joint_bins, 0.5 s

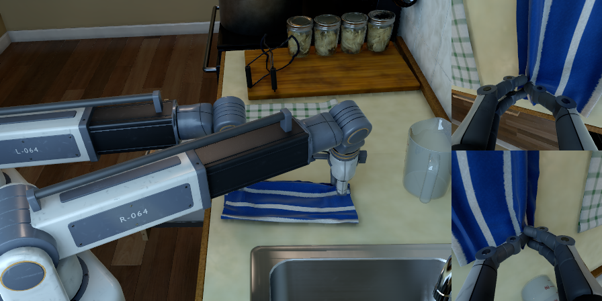R joints 20 92 175 18 -80 -63, 681 -325 950, 30 22 -93, 69 62 37, 0, tips 0 -5 143, 12 3 144, -12 7 145. L joints -42 92 140 -19 -88 83, 534 -155 951, 27 20 -94, -70 -63 -34, 0, tips 0 4 143, 12 -7 146, -12 -5 145. Torso joints 649. Camera -27 -782 1693, 50 61 -61, 73 -67 -7

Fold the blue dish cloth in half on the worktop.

118 128 145 100 111 141 0 128 128 128 128 128 128 128 128 128 139 127 134 159 125 117 0 128 128 128 128 128 128 128 128 128 128
